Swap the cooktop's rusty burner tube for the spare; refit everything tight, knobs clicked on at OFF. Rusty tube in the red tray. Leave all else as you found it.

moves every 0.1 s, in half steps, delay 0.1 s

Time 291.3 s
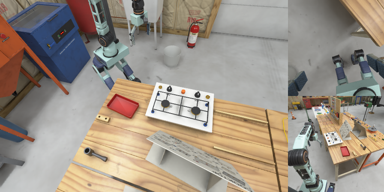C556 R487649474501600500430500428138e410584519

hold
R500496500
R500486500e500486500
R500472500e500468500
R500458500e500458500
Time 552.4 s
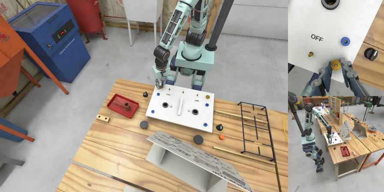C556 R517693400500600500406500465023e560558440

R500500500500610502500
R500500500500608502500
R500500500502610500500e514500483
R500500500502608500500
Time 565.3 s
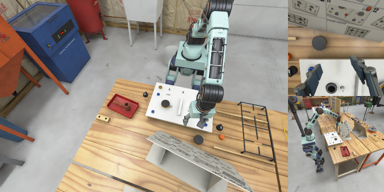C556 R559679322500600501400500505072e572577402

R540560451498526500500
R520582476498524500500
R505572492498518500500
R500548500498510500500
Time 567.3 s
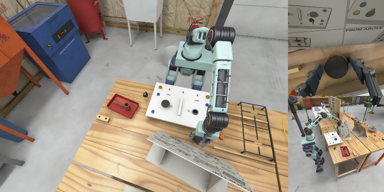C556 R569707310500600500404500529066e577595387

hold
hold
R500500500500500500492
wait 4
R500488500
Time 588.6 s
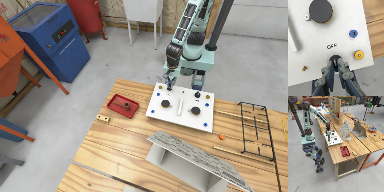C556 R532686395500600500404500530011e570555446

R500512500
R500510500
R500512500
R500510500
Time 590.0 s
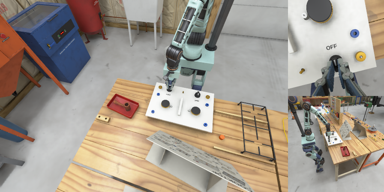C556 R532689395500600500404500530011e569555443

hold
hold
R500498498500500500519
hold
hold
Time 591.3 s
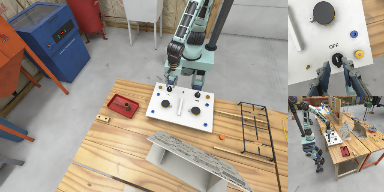C556 R534681393500600500405500530034e571554448

R558486435
R565498427
R567502423
R567502423
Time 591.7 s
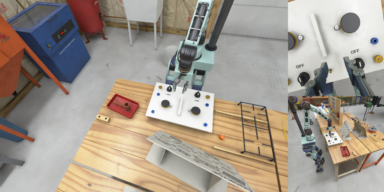C556 R547678378500600500404500530042e573555444

R567500425
R567500425
R567500423e524518450
R567500423
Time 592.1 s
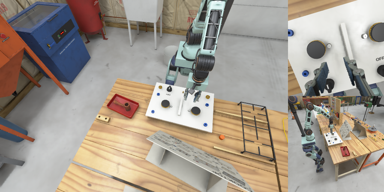C556 R562678361500600501404500530042e576558433

R569500424
R567500423
R567500425498500500500
R567500423
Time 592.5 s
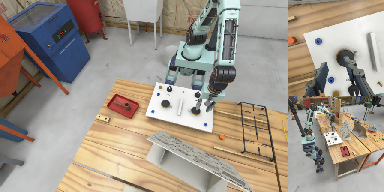C556 R577678345500600501405500530042e582563421

R567502423
R567502423
R569500424498500500500
R567508427
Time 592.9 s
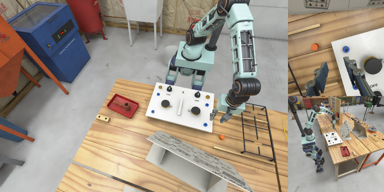C556 R592678328500600501405500530042e587571409

R562524429
R545550446
R523574472
R507574493498500500500
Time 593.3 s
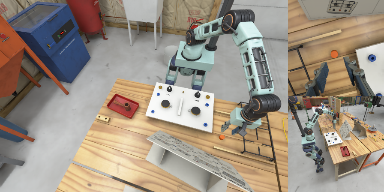C556 R603686315500600501405500530042e593584397

R500558500
R500536502
hold
R498502500
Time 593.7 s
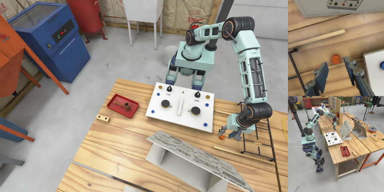C556 R604697314500600501405500530042e594589393

hold
hold
R500514500
R500530500
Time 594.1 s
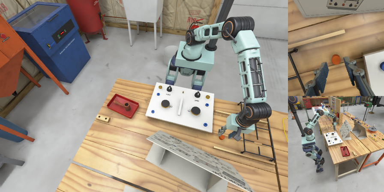C556 R604697314500600500405500530042e594589393

R500538500
R500536500
R500530502
R500520500
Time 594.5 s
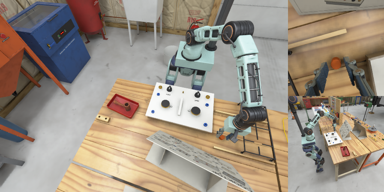C556 R604705314500600500405500530042e595592391

R500508500
hold
hold
R500500500500500500480
hold
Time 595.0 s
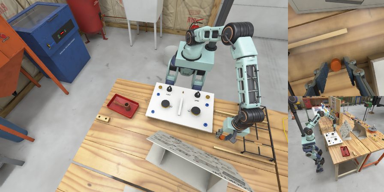C556 R604707314500600500405500530042e595593390

hold
hold
hold
hold
R500488498
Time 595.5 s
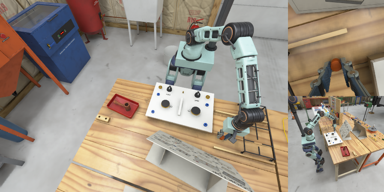C556 R604707314500600500405500530025e595593390

R500472500
R500450500
R500432500
R498416504
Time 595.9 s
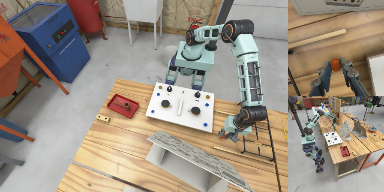C556 R604701314500600500405500530025e594590392

R493414513
R477432538
R458458563
R447482578
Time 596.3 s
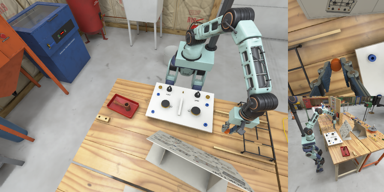C556 R601684318500600500405500530025e592581400

R445494582
R445500584
R444500586
R445500584
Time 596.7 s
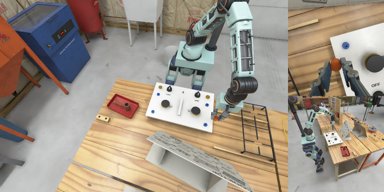C556 R590682336500600499405500530025e587568413

R445500584
R447500584
R446500586
R447500582
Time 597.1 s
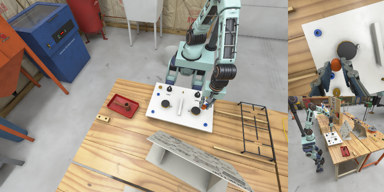C556 R578682354500600499404500530025e582561426

R447500582
R445500584
R447500582
R449504578502500500500
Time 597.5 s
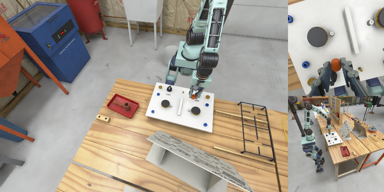C556 R566682373500600499405500530025e578556440

R454508570
R470518548502500500500
R486526521
R495520506
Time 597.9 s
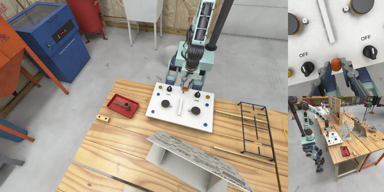C556 R556685388500600500404500530025e575554448

hold
hold
hold
R500500498500500500490
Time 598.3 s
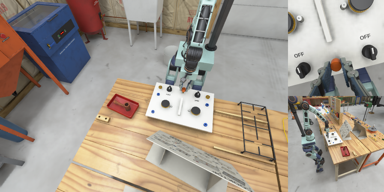C556 R555686388500600500404500530025e575554447

R500504500
R500508500
R500510500
R500510498
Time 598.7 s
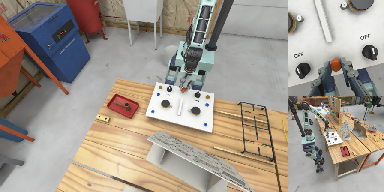C556 R555687388500600500404500530025e575554446

R500510498
R500510500
R500512500
R500516500
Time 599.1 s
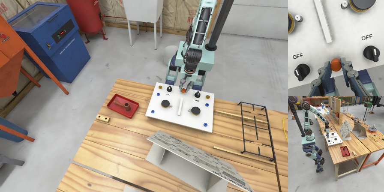C556 R555689388500600500404500530025e575555445

R500512500
R500510500
R500510500
R500510500
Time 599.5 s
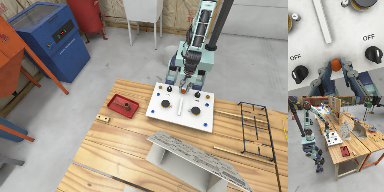C556 R555692388500600500404500530025e575555442

R500514500
R500516500
R500516498
hold
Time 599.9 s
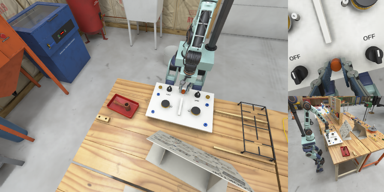C556 R555692388500600500404500530025e575555442

hold
R500512498
R500508498
R500502498
R500498498
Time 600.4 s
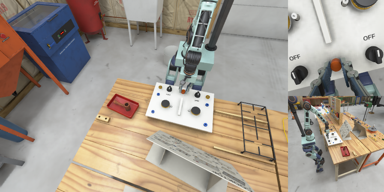C556 R555692388500600500404500530025e575555442

hold
hold
R500498498500500500517
hold
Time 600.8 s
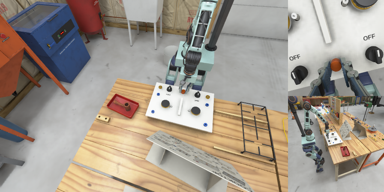C556 R555692388500600500404500530025e575555442

hold
hold
R500484500
R500458500
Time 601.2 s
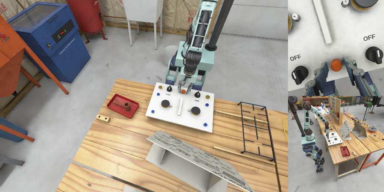C556 R556692388500600500404500530042e575555442

R513444493500490500488
R536450477500474500500
R560468461500464500500
R579488449500462500500
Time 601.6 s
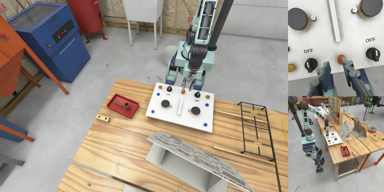C556 R561681385499600500402500517030e576554450

R589498442502460500500
R592502440502460498500
R592502440500460498500
R591500442498460498500
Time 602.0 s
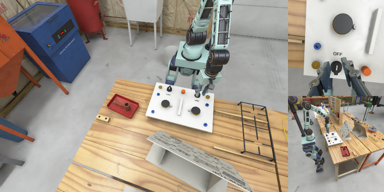C556 R580680372499600501401499487030e579555442

R593500442498460498500
R594500440498460498500e533520449
R594502440500460498500
R592502440498462498500
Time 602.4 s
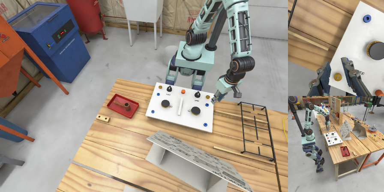C556 R601680359499600501409500458030e585559431

R589500442498462500500
R591500442498462500500
R592500440498462498500
R592500440498460498500
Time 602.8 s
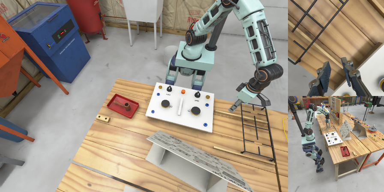C556 R621680346499600501426500433030e592566418

R591502442498460498500
R591502442498462498500
R583514447498460500500
R564534459500460500500
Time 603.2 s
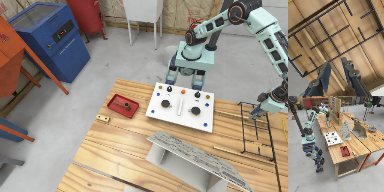C556 R643681332500600500453500412030e603580403

R540544473500466498500
R519544488498476498500
R504532496496486498500
R500516500
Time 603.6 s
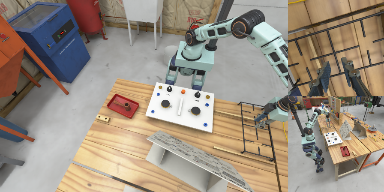C556 R649690328500600501470501405030e606588397

hold
hold
hold
R500514500
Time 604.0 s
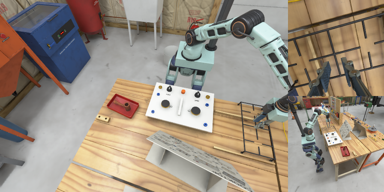C556 R649691328500600500471500404030e605588397

R500528500
R500538500
R500538500
R500530500
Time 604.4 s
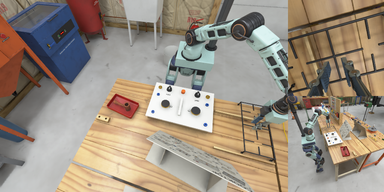C556 R649697328500600500471500404030e606589396

R500518500
R500508500
hold
R500500500500500502470
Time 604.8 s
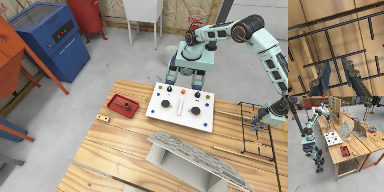C556 R649700328501600500471500404030e606591395

hold
hold
hold
hold
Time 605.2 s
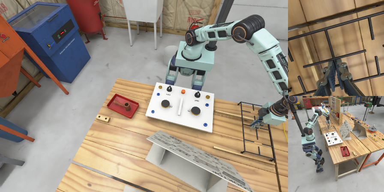C556 R649700328500600500471500404005e607592395

hold
hold
hold
R500488500
R500474500
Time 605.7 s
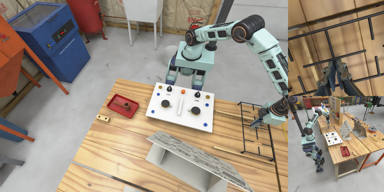C556 R649700328500600500471500404005e607592395

R500454498500500498500
R500436500500502498500
R498418500500514500500
R494410503500528500500
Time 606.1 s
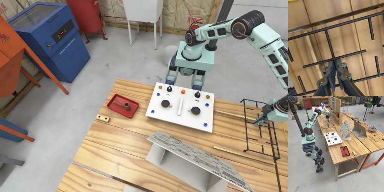C556 R649689328500600500469500405005e605588397

R473426510500536500500
R446450517500536500500
R424474523500536500500
R409488528500536500500
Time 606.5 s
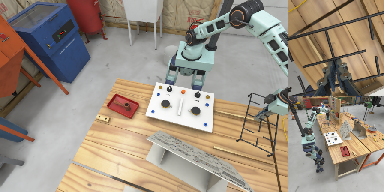C556 R641676330500600500445500417005e602580404

R403496532502536500500
R403496534502536500500
R403498534500536500500
R403498532500534500500
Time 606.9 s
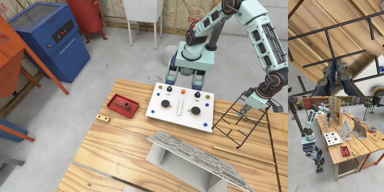C556 R620675338500600500424500435005e593570412

R403496532502534500500
R403496532502536500500
R403498532502536502500
R403498534500536502500
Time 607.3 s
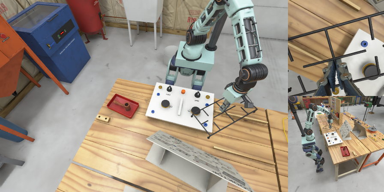C556 R598675345501600500409501459005e585564420

R405498532500534500500
R403498532500536500500
R403498532502536502500
R405496532502534502500
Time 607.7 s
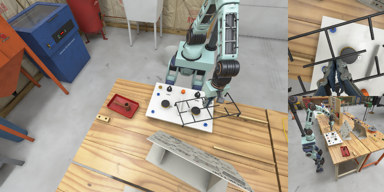C556 R576675352501600500401501485005e580560427

R405496532500534500500e486494517
R403500532500536500500
R419510527500534502500
R434518520500532502500
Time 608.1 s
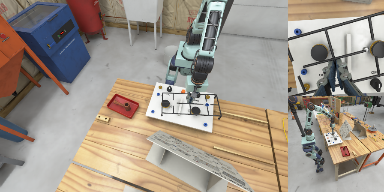C556 R555676359501600500401501512005e576559430

R459526512500526502500
R481528506500518502500
R496516502
hold
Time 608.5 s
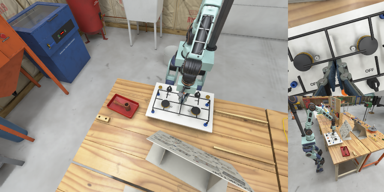C556 R547682361500600501404500530005e574560428

R502498500500500500500
hold
hold
R500502500
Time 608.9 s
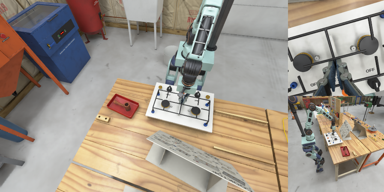C556 R548682361500600501404500530005e574560427

R500506502
R500506502
R500506502
R500506500
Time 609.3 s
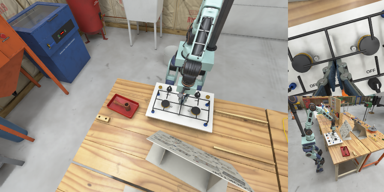C556 R548683361500600501404500530005e573560427

R500506500
R500506500
R500506500
R500506500
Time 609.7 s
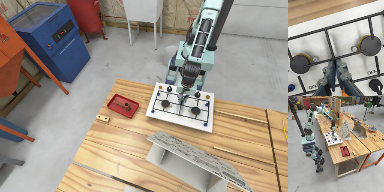C556 R548685361500600501404500529005e573561426

R500506500
hold
R500502500
hold
R500498500
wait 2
